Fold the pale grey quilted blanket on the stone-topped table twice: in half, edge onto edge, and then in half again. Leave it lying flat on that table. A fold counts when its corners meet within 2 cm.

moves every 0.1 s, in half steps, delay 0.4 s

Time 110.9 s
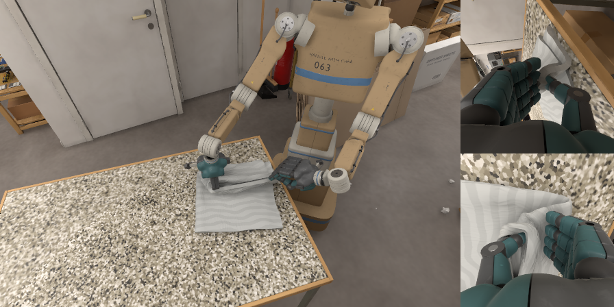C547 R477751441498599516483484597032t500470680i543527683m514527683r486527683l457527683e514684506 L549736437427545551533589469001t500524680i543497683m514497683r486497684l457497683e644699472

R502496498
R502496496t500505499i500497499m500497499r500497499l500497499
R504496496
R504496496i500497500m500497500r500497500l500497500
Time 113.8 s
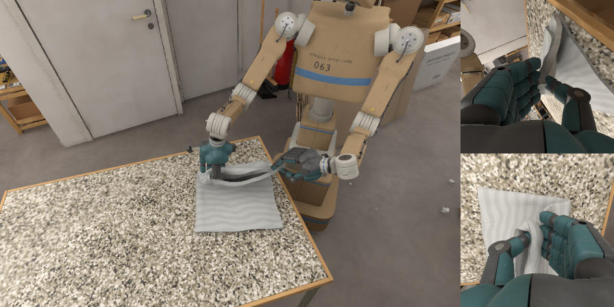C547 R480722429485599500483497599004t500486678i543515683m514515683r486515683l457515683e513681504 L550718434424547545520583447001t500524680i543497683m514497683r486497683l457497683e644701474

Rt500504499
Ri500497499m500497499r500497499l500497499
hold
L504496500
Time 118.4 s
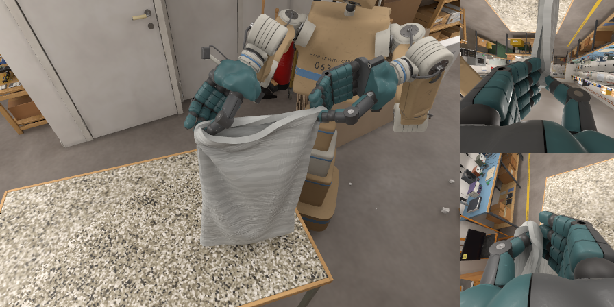C547 R486613374444562445464541584001t500487678i543514683m514514683r486514683l457514683e528628471 L556608387409537481523508403000t500524680i543498683m514498683r486498683l457498683e652651430

hold
hold
hold
hold
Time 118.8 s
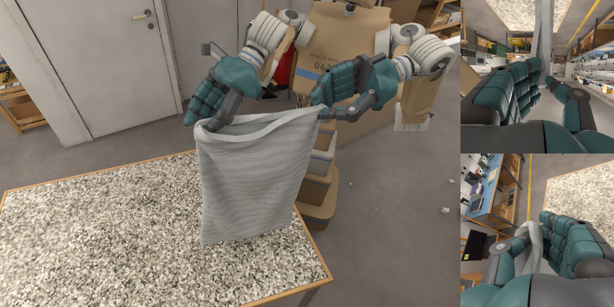C547 R486611374444561444463542583001t500487678i543514683m514514683r486514683l457514683e528627471 L556607387409536481523508403000t500524680i543498683m514498683r486498683l457498683e652651430

hold
hold
hold
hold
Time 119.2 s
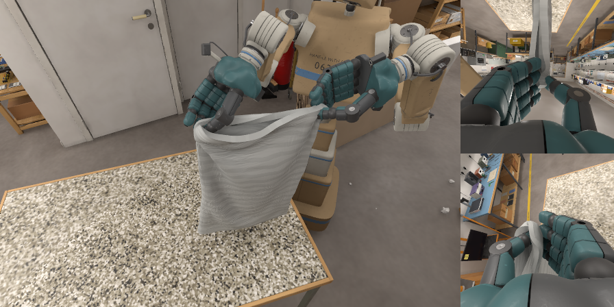C547 R486611374444561444463542583001t500487678i543514683m514514683r486514683l457514683e528627472 L556607387409536481523508403000t500524680i543498683m514498683r486498683l457498683e652651430

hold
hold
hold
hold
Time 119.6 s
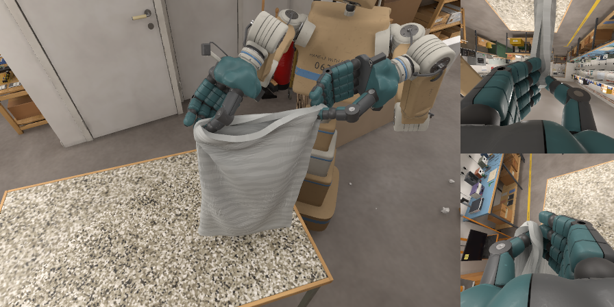C547 R486611374444561444463542583001t500487678i543514683m514514683r486514683l457514683e528628472 L556607387409536481523508403000t500524680i543498683m514498683r486498683l457498683e652651430

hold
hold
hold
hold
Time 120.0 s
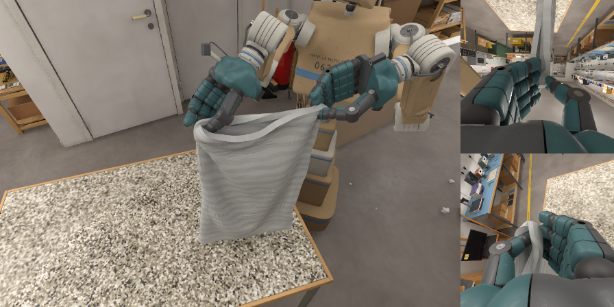C547 R486611374444561444463542583001t500487678i543514683m514514683r486514683l457514683e528628472 L556607387409536481523508403000t500524680i543498683m514498683r486498683l457498683e652651430

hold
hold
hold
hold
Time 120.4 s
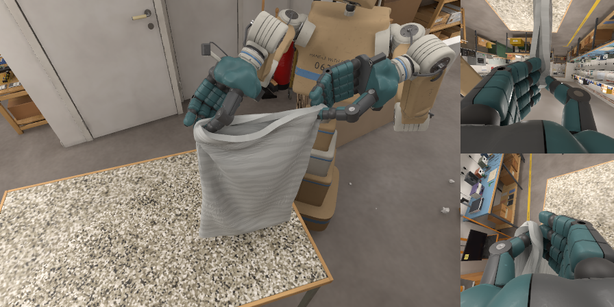C547 R486611374444561444463542583001t500487678i543514683m514514683r486514683l457514683e528628472 L556607387409536481523508403000t500524680i543498683m514498683r486498683l457498683e652651430

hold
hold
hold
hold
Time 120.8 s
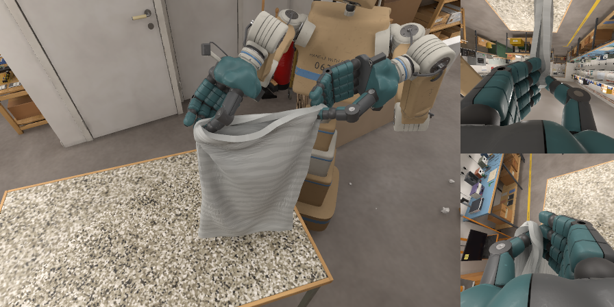C547 R486611374444561444463542583001t500487678i543514683m514514683r486514683l457514683e528628472 L556607387409536481523508403000t500524680i543498683m514498683r486498683l457498683e652651430

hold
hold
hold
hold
